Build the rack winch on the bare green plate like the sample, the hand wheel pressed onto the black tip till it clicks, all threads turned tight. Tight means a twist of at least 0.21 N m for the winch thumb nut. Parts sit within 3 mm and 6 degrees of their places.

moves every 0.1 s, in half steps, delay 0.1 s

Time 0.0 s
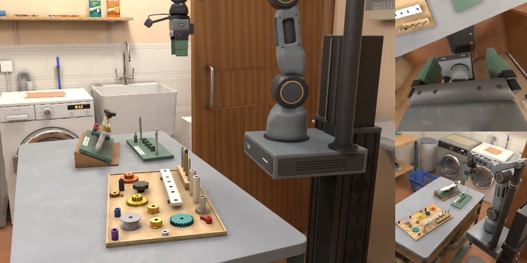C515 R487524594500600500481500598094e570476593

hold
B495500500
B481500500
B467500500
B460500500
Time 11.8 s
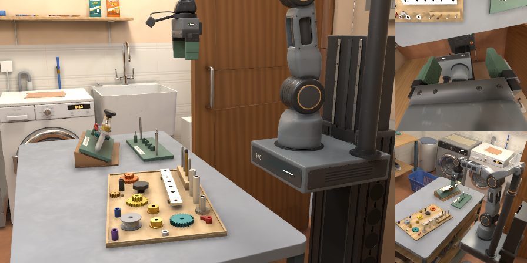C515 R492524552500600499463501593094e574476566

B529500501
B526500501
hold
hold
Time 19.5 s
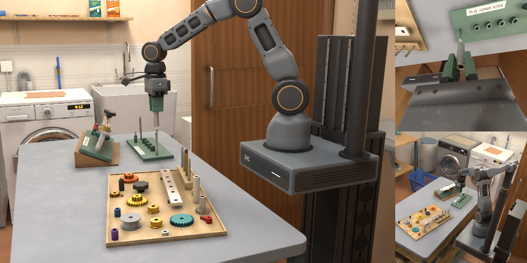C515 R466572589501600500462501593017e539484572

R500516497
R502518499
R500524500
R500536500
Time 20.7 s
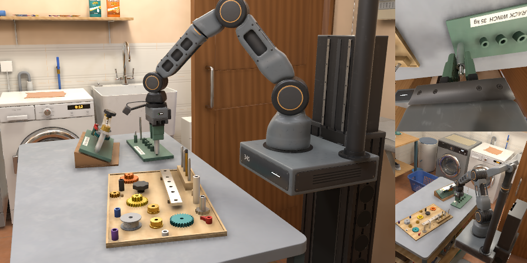C515 R466597589500600499462500593017e528491575

R500506500
hold
hold
R500502500500500500510
R500502500500500500508
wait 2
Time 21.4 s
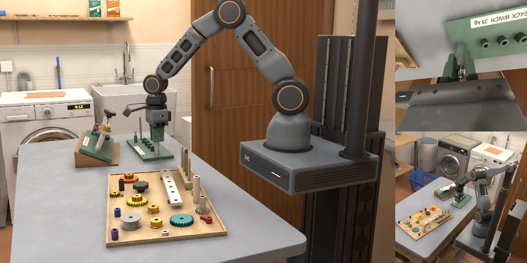C515 R466597589500600499462500593024e527492575

hold
R500498500
R500486500
R500464500
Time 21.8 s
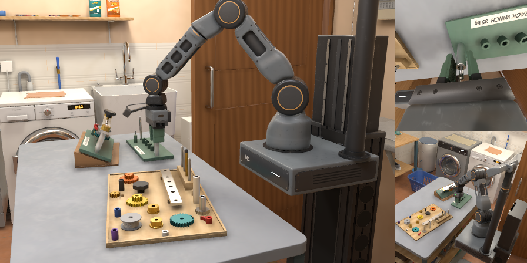C515 R466596589500600499462500593025e528491575

R504442489
R512428469
R520434443
R528452414
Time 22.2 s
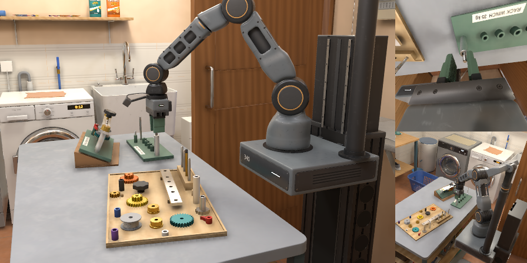C515 R467584585499600500463500593025e537485571

R533478403499502498505
R533496403
R534502402500500500500
R535504399
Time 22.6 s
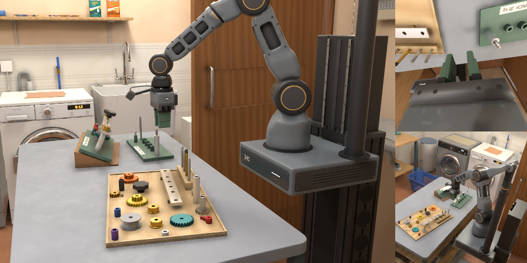C515 R475580564500600500463500593030e545481563

R533506401
R533506401
R535506399
R535506399
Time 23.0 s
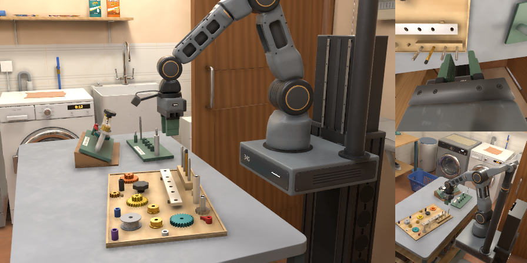C515 R484581539500600500463500593030e548480557

R533506401
R533506401
R535506399
R535506399499502498500
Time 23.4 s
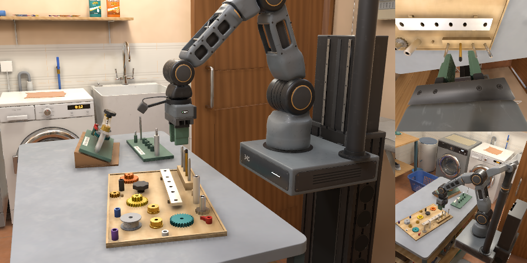C515 R491582518500600500463500593030e549481550

R533508401
R534514402
R530524413
R521534434
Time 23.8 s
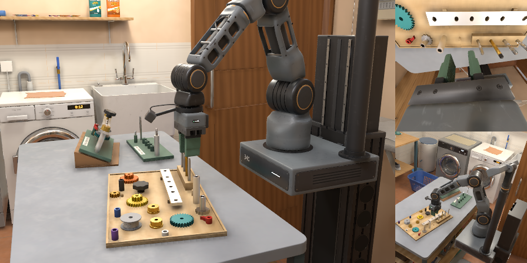C515 R499585497500600500464500593030e548483541

R513534458
R506528481
R501516494
hold
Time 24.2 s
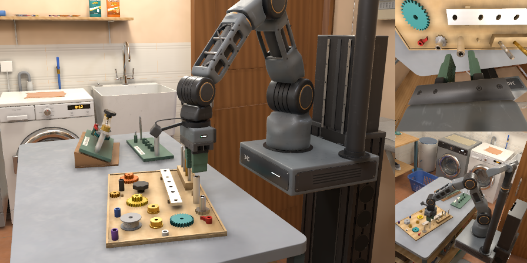C515 R501590491500600500464500593030e546486536

R500502500
hold
hold
R500512500
R500522500
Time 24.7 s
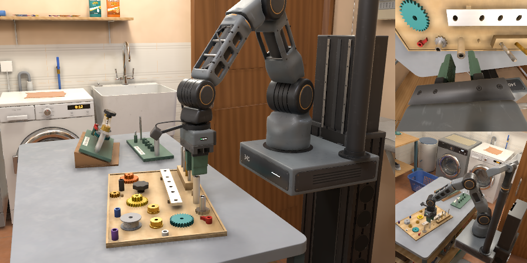C515 R501592491500600500464500593030e545487536

R500528500
R500528500
R501524502
R500518500
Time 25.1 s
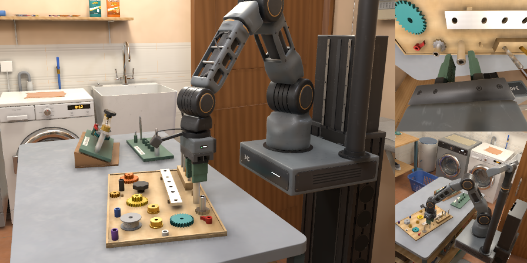C515 R501597491500600500464500593030e543489534

R500510500
R500504500498500501500
hold
R500498500500500500470
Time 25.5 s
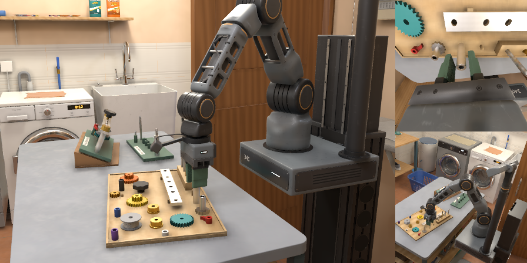C515 R501599491500600499464501593030e542489533

hold
hold
hold
hold
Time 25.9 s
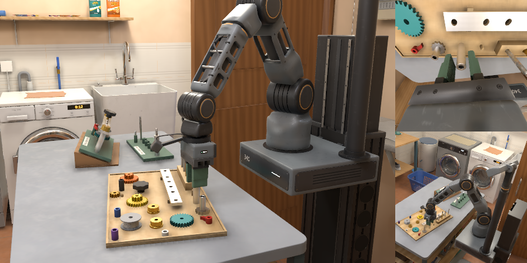C515 R501599491500600500464500593019e542489533

hold
hold
hold
R498496501
R498476501
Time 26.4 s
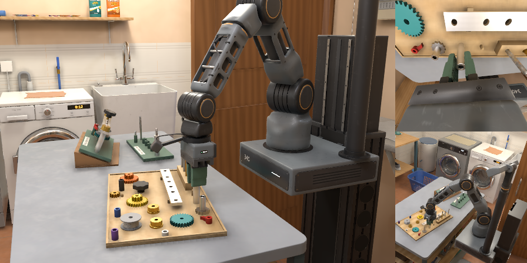C515 R501599491500600500464500593017e543489533

R498450501
R497424510
R491412524
R481420549
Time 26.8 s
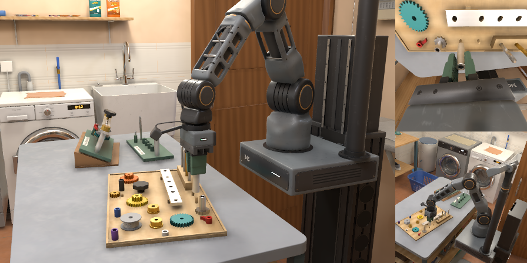C515 R500584494500600499464501593017e549484541

R474436572
R468456588
R465472593
R464484596
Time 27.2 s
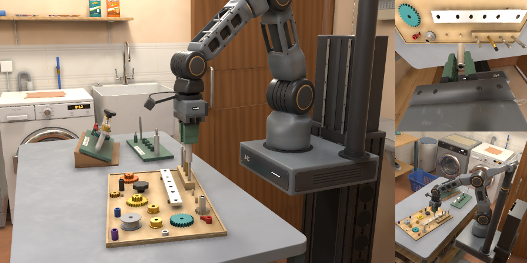C515 R493573511500600499464501593017e553479551

R464490599
R462494600
R462496600
R462498600
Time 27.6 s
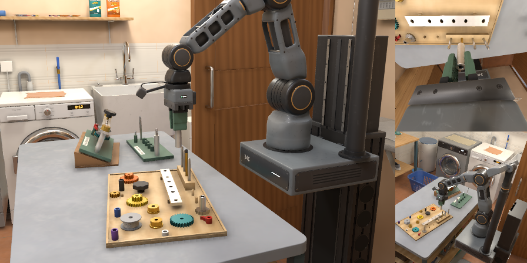C515 R485571533500600499464501593017e554479557

R464498599
R464500599
R462500600
R462500600
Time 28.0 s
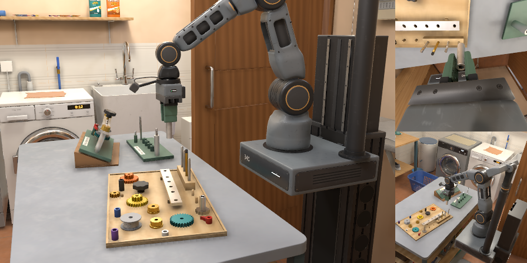C515 R477570555500600499464501593017e550479562

R462498600
R462498600
R462500600
R462500600503498500500
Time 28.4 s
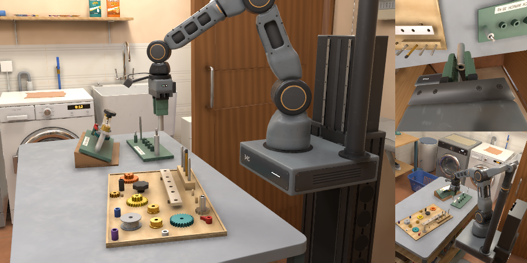C515 R470570574500600499464501593017e543482568

R462500600
R462500600
R462500600
R462500600
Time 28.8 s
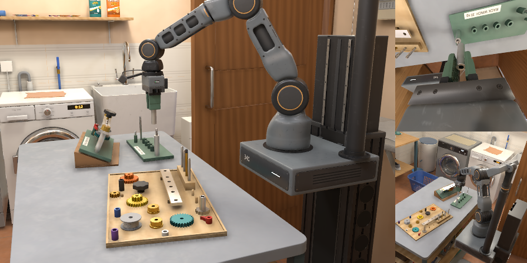C515 R462569596500600499463501593017e535487576

R462500600500500500500
R462500600
R464498599
R464498599
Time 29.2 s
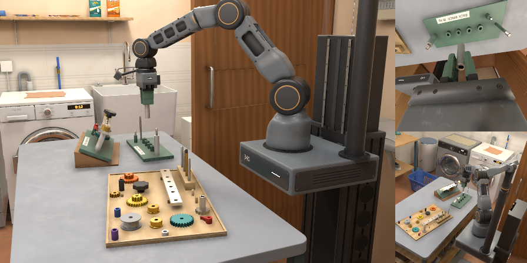C515 R452568621500600499463501593017e526496587

R463500595
R469508583
R476514565
R486516538
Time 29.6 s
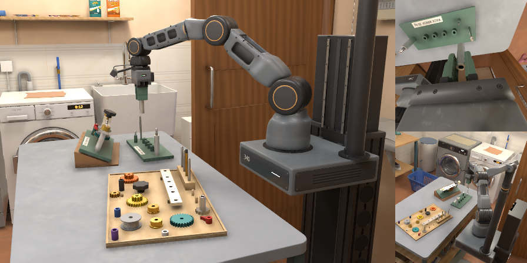C515 R446569637500600499463501593017e518510597

R492516516
R498510504
hold
hold
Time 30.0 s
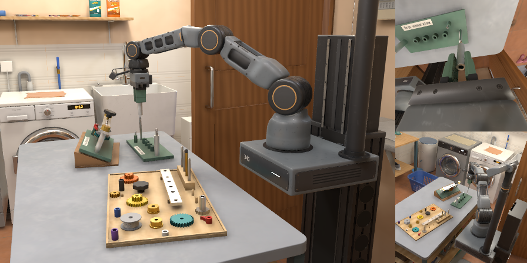C515 R445572641500600499463501593017e517512598

hold
R498502497
R498504497
R498508497
R499512498
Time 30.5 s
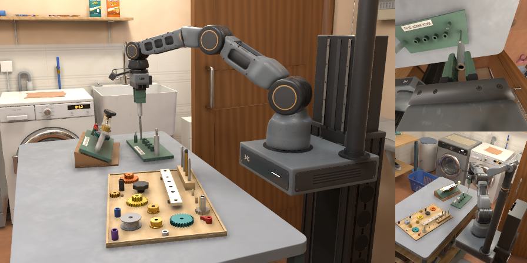C515 R444573640500600499463501593017e516513598

R500518500
R500524500
R502538499
R500548500
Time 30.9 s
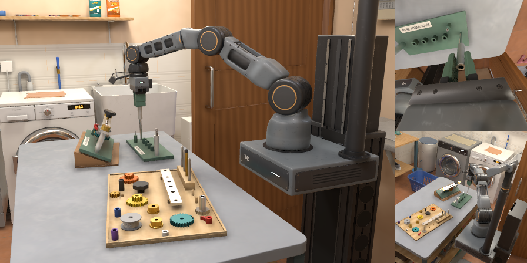C515 R444579640500600499463501593017e516514599

R500554500
R499556498
R500554497
R502550499
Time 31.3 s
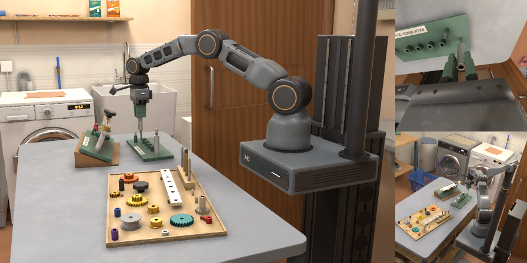C515 R444591640500600499463501593017e514517600

R500538500
R500524500
R500512500
R500506500
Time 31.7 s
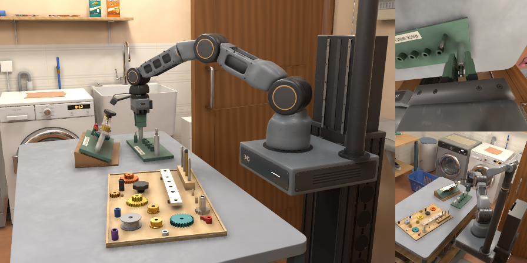C515 R444597640500600499463500593017e513520600

hold
hold
R500504500500500500510
R500504500500500500508
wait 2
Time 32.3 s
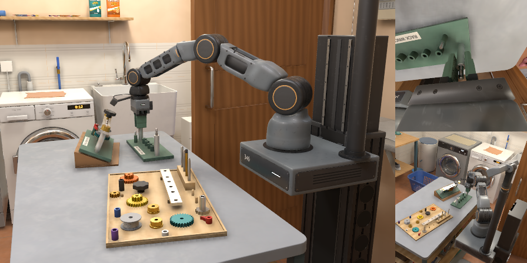C515 R444597640500600499463501593023e513520600

hold
hold
R500484500
R500458500
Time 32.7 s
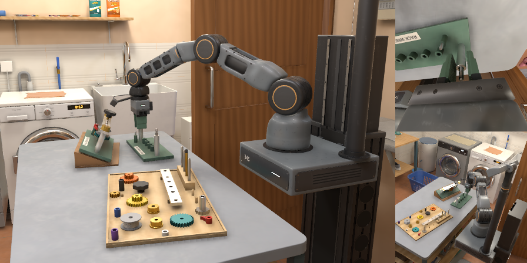C515 R444596640500600499463501593025e513519600

R505436486500504500500
R513426460500508500500
R523436433500514500500
R531454405499520498500
